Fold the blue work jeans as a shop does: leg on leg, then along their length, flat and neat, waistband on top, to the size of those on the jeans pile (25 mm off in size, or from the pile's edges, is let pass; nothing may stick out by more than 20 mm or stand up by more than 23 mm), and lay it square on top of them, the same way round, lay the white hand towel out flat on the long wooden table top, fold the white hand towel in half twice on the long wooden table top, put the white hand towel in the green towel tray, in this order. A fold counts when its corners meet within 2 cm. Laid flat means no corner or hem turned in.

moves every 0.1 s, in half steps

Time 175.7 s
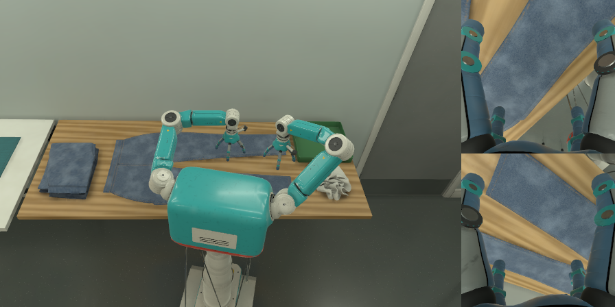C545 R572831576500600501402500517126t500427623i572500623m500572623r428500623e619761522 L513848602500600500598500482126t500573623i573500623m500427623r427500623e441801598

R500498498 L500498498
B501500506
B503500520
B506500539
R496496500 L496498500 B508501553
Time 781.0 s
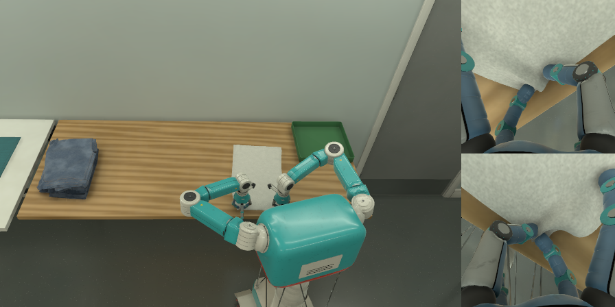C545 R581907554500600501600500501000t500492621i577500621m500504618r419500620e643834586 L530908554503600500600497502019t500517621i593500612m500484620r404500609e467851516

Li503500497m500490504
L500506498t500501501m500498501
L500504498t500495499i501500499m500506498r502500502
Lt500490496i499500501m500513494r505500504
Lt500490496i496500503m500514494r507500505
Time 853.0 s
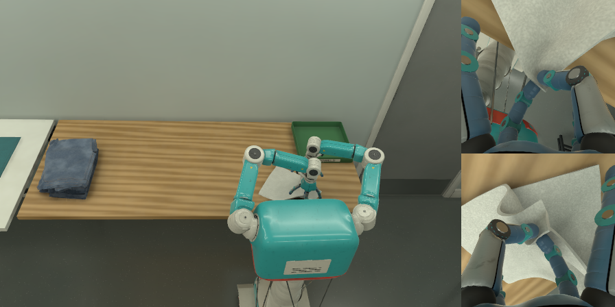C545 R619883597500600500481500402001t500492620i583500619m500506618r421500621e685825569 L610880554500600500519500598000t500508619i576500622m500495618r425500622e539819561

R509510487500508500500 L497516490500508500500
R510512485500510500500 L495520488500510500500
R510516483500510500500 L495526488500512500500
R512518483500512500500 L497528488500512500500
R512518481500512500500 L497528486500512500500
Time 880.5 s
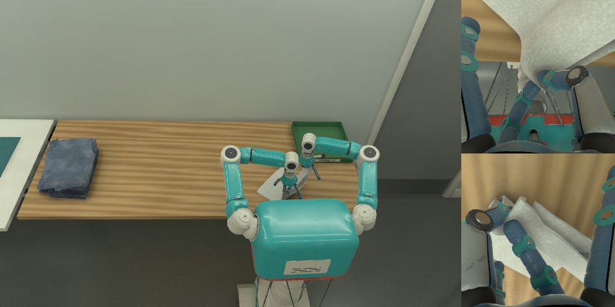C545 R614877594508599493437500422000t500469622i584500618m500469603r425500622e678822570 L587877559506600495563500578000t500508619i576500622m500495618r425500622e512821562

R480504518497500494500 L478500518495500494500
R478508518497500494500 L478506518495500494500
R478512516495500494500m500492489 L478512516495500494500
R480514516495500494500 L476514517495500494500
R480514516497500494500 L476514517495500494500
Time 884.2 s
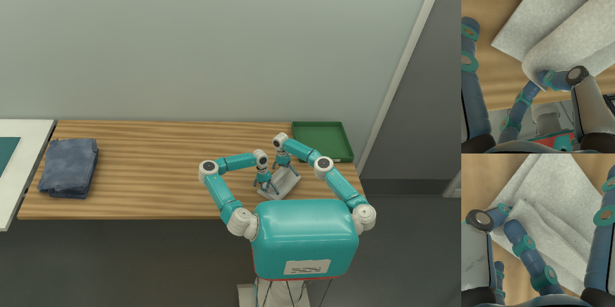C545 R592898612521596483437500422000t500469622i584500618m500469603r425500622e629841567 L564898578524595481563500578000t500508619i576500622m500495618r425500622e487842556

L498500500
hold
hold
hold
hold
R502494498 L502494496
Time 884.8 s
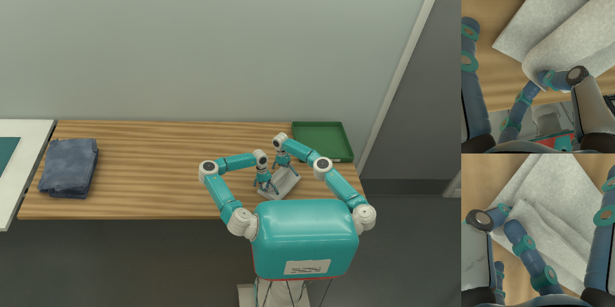C545 R591898612522596483437500422000t500469622i584500618m500469603r425500622e628842567 L564898578524595481563500578000t500508619i576500622m500495618r425500622e486842556

R504492496 L503490494
R507488493 L507486493
R509484491 L509484491
R513480489 L511480489
R515478486 L513476487
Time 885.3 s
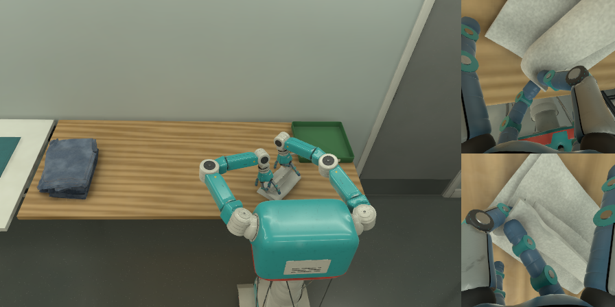C545 R593895611522596483438500422000t500469622i584500618m500469603r425500622e634838569 L565895576524595481563500578000t500508619i576500622m500495618r425500622e487841556

R517478486 L515476486
R517478486 L515476486500500502500
R517478486 L515476486
R517478486 L515478486
R516480484 L514480484502500500500
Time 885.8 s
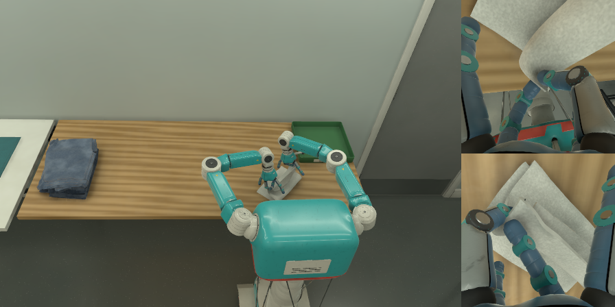C545 R598889607522596483438500422000t500469622i584500618m500469603r425500622e643834572 L570889573523596481563500578000t500508619i576500622m500495618r425500622e490838558

R516480484 L514480484
R516480484 L516480484
R516482484 L516482484500500502500
R518482484 L516482484
R520482484 L518482484
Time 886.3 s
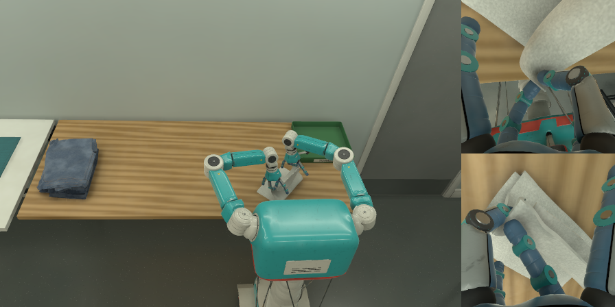C545 R602885603521596483438500422000t500469622i584500618m500469603r425500622e651830573 L574885569522596482563500578000t500508619i576500622m500495618r425500622e493835559

R520484484 L520482484
R522484482 L522482482
R524482479 L524482479
R526482477 L526484477
R526484477 L526484477
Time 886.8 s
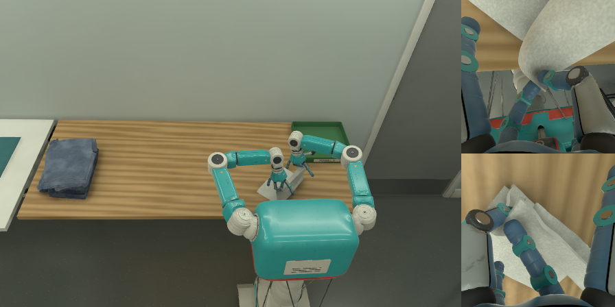C545 R608882599522596484438501422000t500469622i584500618m500469603r425500622e660826573 L580881565522596482563500578000t500508619i576500622m500495618r425500622e497832560

R524484479 L526484477
R522484482 L524484479
R522486482 L522486482
R518488484 L518488484
R515490486 L515490486
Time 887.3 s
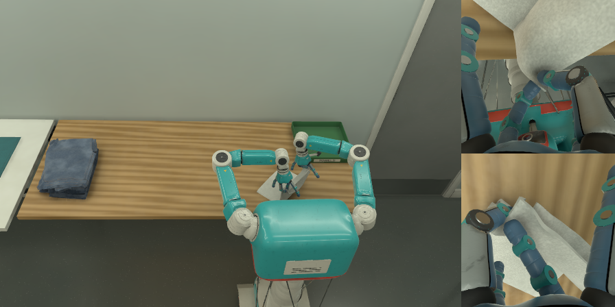C545 R614879594521596484438501422000t500469622i584500618m500469603r425500622e668824572 L586878560522596482563500578000t500508619i576500622m500495618r425500622e502830561

R509492491 L509494489
R504496496498500498500 L505496493
R498502502 L498500500
R492508505 L492506505
R487514509 L485514510500500498500e483504496
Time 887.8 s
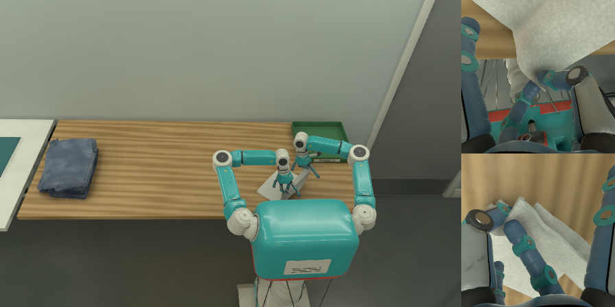C545 R614879594522596483438500422000t500469622i584500618m500469603r425500622e668824572 L586878560522596482563500578000t500508619i576500622m500495618r425500622e503830562

R483516512 L481518512e483508496
R479518514500500498500 L479518512
R479520514 L479520514
R481516514 L481518512498500498500
R485516512500500500500 L483516510
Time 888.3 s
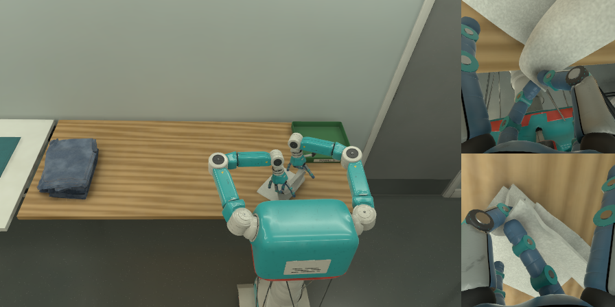C545 R608885598523596482438500422000t500469622i584500618m500469603r425500622e661828573 L581885564524595481563500578000t500508619i576500622m500495618r425500622e498833560

R485514512 L483514512
R485514512500500498500 L481516512
R483514512 L483516510
R483514512 L483514510
R485512512 L485514510500500498500
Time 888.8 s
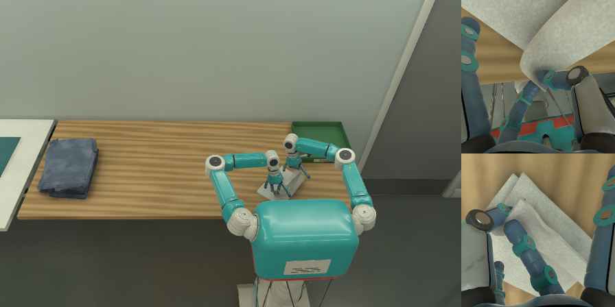C545 R604890602524595481438500422000t500469622i584500618m500469603r425500622e654832573 L576889567524595481563500578000t500508619i576500622m500495618r425500622e494836559

R487512509500500500500 L485512510
R489510507 L487510507
R491508507 L491508507
R492504505500500498500 L494504505
R496500502 L494502503
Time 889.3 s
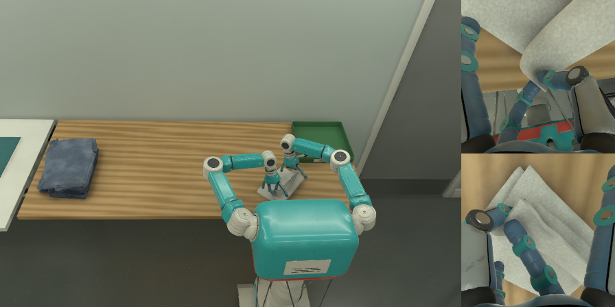C545 R601893604525595481437500422000t500469622i584500618m500469603r425500622e648834573 L574892570525595481563500578000t500508619i576500622m500495618r425500622e492838559

R498498500500500500500
L500498498498500500500
hold
Rm500492488
hold
R500500500 L498500498
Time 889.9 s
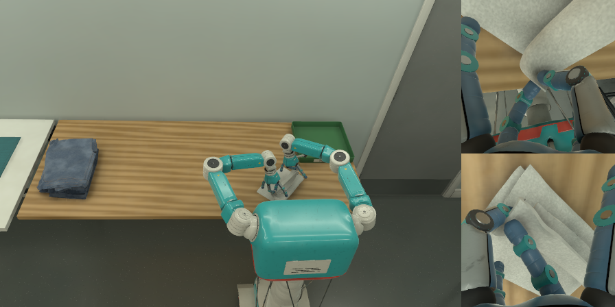C545 R601893604524595481438500422000t500469622i584500618m500470603r425500622e648835573 L574892570525595480562500578000t500508619i576500622m500495618r425500622e492839559

R496502500m500492489 L496504500
R492508503 L492510503
R490510505 L488514505502502500500
R490510505 L489514507502502502500
R490508505 L490512505
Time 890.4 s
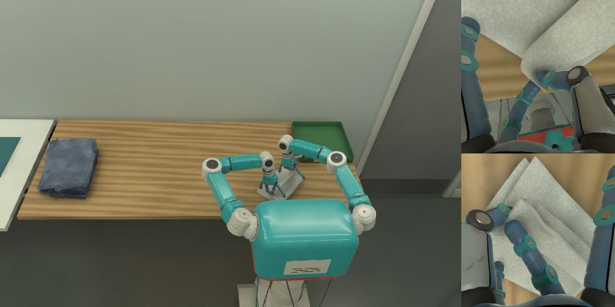C545 R599896605524595481437500422000t500469622i584500618m500470603r425500622e644837572 L571896572524595481563500578000t500508619i576500622m500495618r425500622e490841558

R492506503 L492508503
R496504500 L494504501
R498500500 L498502500
hold
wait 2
R502494500t500526487i501500499m500497495r498500499 L500494496t500480484i502500499m500527474r498500499
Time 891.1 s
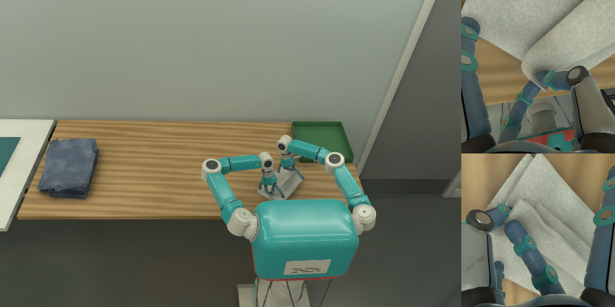C545 R598897606524595481438500422000t500469622i584500618m500470603r425500622e642838572 L570897572524595481563500578000t500508619i576500622m500495618r425500622e490841558

R504492504t500515495i504500497m500518512r490500494 L498494496t500494495i509500495m500511491r491500495
R505490506t500499500i510500492m500543521r485500491 L498494496t500512502i513500493m500488502r485500491
R505490506t500493501i508500494m500568521r486500492 L498494496t500518504i516500490m500479505r485500491
R505490506t500490500i508500494m500567515r489500493 L498492498t500519504i513500491m500476505r489500493
R503490506i505500496m500543502r492500493 L498492498t500510502m500485503r493500495
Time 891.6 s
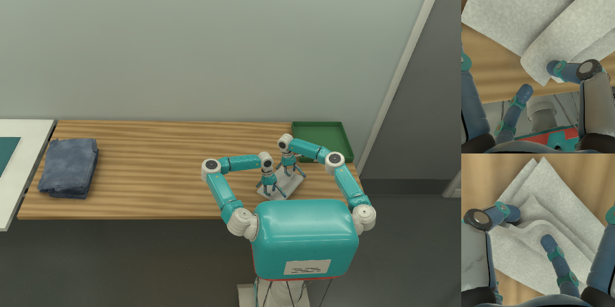C545 R599895608524595481437500422046t500465623i593500611m500524624r409500613e642837572 L570896572524595481563500578032t500525623i592500612m500479622r409500612e489841558

R502490504t500497500m500517499 L498494498t500503500m500494501r495500496
R502490504m500503500 L498494496t500499500
R505490506t500501500r497500497 Li501500499
R505490506t500499500m500498500 L498494498
R505492506t500499500 L498494498m500501500
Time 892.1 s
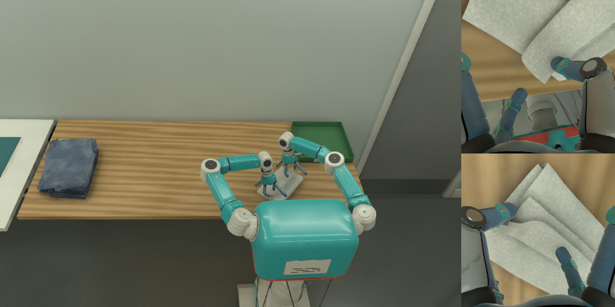C545 R600894609524595481438500422064t500462623i596500609m500539623r407500612e642837572 L569896572524595481563500577041t500527623i596500609m500473623r403500608e489840557

R502492504 L498492496
R502490504
R504490504 L498494498
R505490506 L498494498
R505492506 L498494498
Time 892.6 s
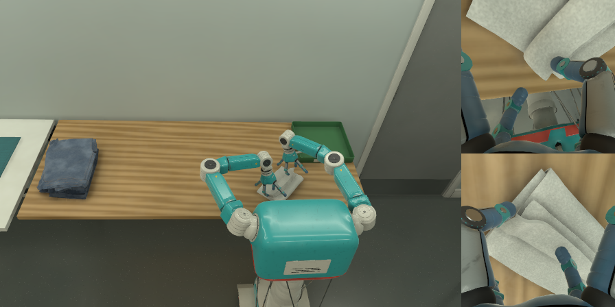C545 R601892611524595481437500422065t500461623i596500609m500539623r407500612e641836571 L569895571524595481563500578040t500527623i595500610m500473623r403500608e488840557

R502494502
L500496496
hold
hold
hold
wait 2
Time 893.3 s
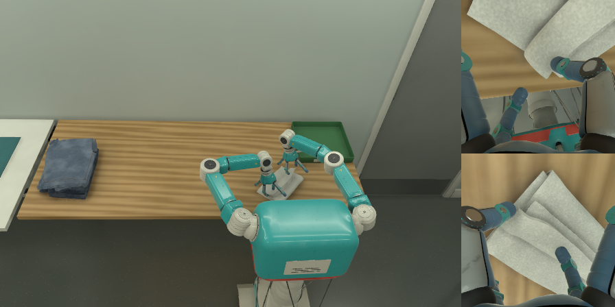C545 R602891612524595481438500422065t500461623i596500609m500539623r407500612e641836571 L568894571524595481563500578040t500527623i595500610m500474623r403500608e488840557

R499496494502502502500t500504500m500496500 L506494503502500502500
R501494488505502506500t500512500m500488500 L515492507504500504500
R504494481507500509500t500507500m500494500 L527488509507500507500
R507494475507500511500t500509497i499500501m500486496r498500498 L535486510509498511500
R509494471509500513500t500503500i500500499m500497500r497500497 L541486508512498515500
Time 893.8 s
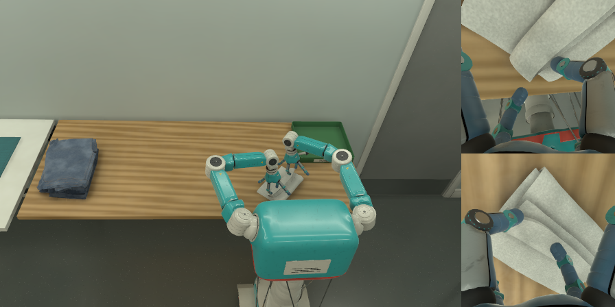C545 R602891608518597486437500422042t500472622i596500609m500527622r408500612e650833573 L574892574518597486563500578040t500527623i595500610m500474623r403500608e495837560

R513496469512500517500t500508498i499500500m500488497 L543490504512498517500
R519498466514500519500t500519492i498500502m500474488r499500499 L542496494514500517500
R525502467512500519500t500502500i502500498m500496499r496500497 L539502484514500517500
R526506475512500517500t500493503i502500498m500509504 L530506479514500517500
R522514482512500515500i503500497 L520512482514500515500
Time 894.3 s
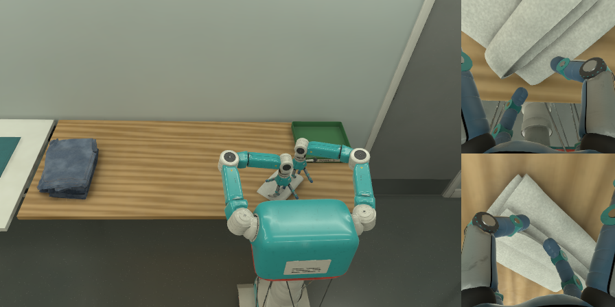C545 R607892601502600499437500422031t500476622i593500612m500520621r406500611e671831573 L584893571502600498563500578040t500527623i595500610m500474623r403500608e510832563

R511522489509500511500i502500498 L509522489509500511500
R502528496505500510500i502500498r497500497 L501528494507500507500
R498524500503500506500i504500496 L498524498505500506500
R500518500502500504500e504502500 L498518500502500504500
R500508498e498496500 L500508500
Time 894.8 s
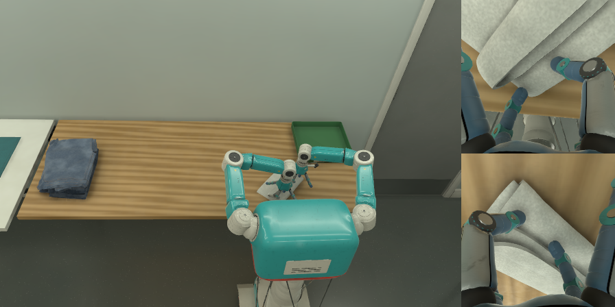C545 R608898601496600503437499423040t500473623i592500612m500526623r406500610e677834572 L584899571496600503563500578040t500527623i595500610m500474623r403500608e515833564

L500502498
hold
hold
R498498500 L498496500
R496500502 L494498503
R492502503 L492500505
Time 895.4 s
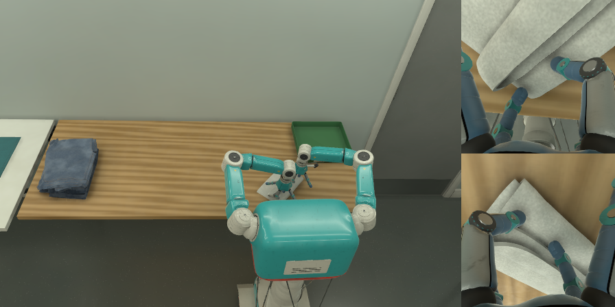C545 R607899601495600503437499422040t500473623i592500612m500526623r406500610e676833572 L584900571496600503562500578040t500527623i595500610m500474623r403500608e515833564

R490502505502500500500 L491502507
R487502509 L487502507
R485502512502498498500 L483502510502502502500
R483502512 L483502512
R483500512 L483500512500500500500
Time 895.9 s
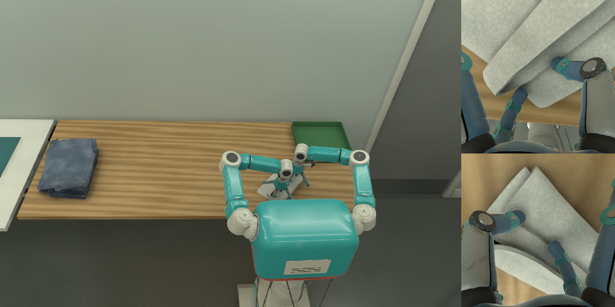C545 R604900603496600504438501422040t500473623i592500612m500526623r406500610e672835573 L580901574496600504563500578040t500527623i595500610m500474623r403500608e512833564

R483498512 L483498512
R483496512 L483498512
R483498512 L483498512
R485498510 L483498510
R487498507 L487498509
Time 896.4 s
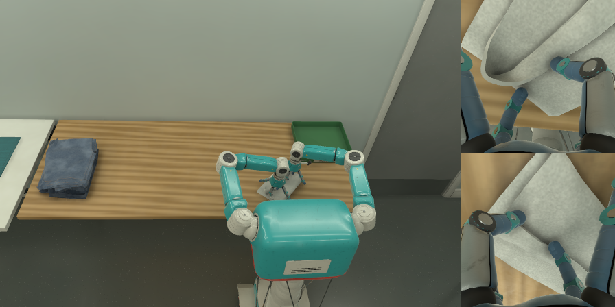C545 R599901607496600504438501422040t500473623i592500612m500526623r406500610e666836574 L575902578496600504563500578040t500527623i595500610m500474623r403500608e508834563

R489496507 L491498507
R492496505 L492496505
R494496503 L494496503
hold
L500498498
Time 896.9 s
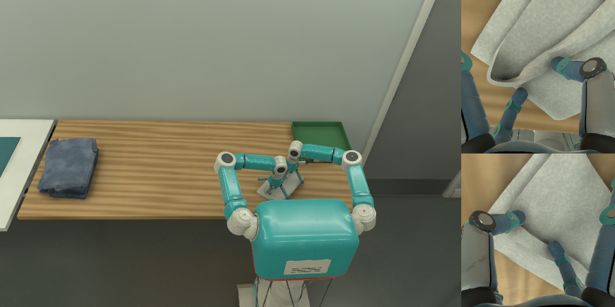C545 R597900609496600504438501422040t500473623i592500612m500526623r406500610e663836574 L573902579496600504563500578040t500527623i595500610m500474623r403500608e506834563

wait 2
R498498500 L498498500
R496498502 L496498502
R492498505 L492498505
R489498507 L488496505
R485496510500500502500 L485496510
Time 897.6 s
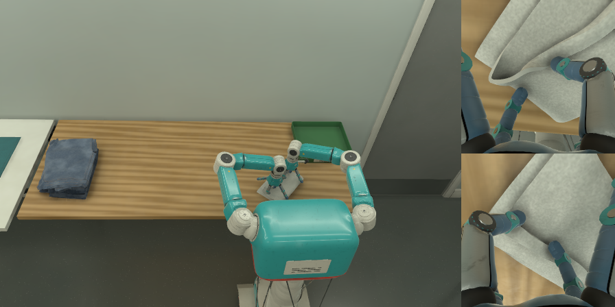C545 R596901610496600504437501422040t500473623i592500612m500526623r406500610e661837574 L572902580496600504563500578040t500527623i595500610m500474623r403500608e505834563

R483496512 L481498512
R483496512 L481498512
R483498510 L483498510
R487496509 L487498507
R489496509 L489498507
